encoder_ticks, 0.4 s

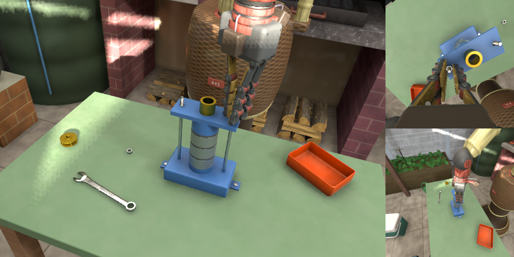R joints -18 16 30 85 -1 48 40, 596 185 205, 0 -1 -100, -35 -93 1, 12. Torso joints 258. Camera 1091 317 547, -72 -31 -62, -44 89 6
1840,2231,2391,3019,2039,2596,2499,12,258

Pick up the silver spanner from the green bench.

1840,2231,2389,3019,2041,2598,1900,9,258
